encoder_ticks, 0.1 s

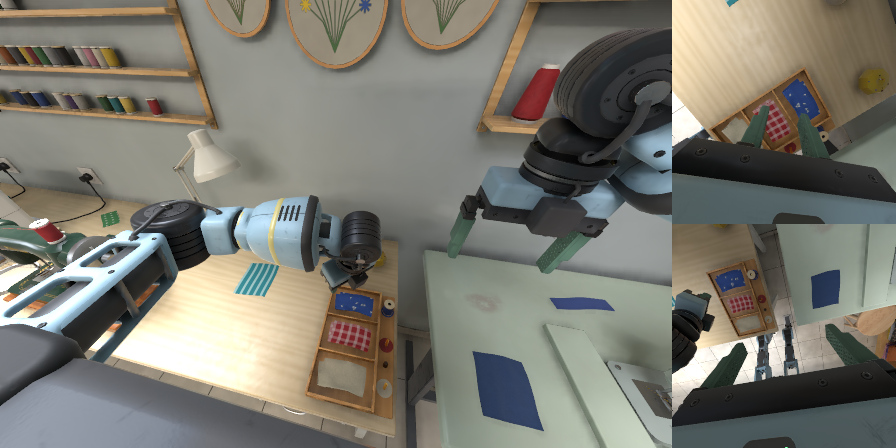R joints 108 35 -63 111 -78 115 -101, 402 -158 412, 0 0 -100, 0 -100 0, 110. L joints 94 20 -89 102 -114 98 -53, 463 78 184, 19 19 -96, 72 -69 1, 41. Torso joints 480. Base. Camera 143 19 651, 74 17 -65, 22 -97 0
3277,2452,1326,3312,1164,3355,897,110,3123,2278,1030,3206,750,3162,1444,41,480,0,0,2048

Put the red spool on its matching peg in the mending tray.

3278,2451,1326,3312,1164,3356,897,110,3135,2367,1061,3304,777,3197,1442,41,480,0,0,2048
